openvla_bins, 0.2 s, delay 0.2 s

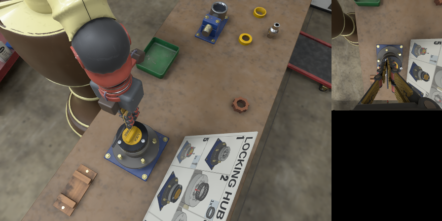R -97 19 578, -1 41 91, 91 39 -17, 4. Camera 726, 1 -40 -91

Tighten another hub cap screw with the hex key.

130 128 128 129 93 51 0
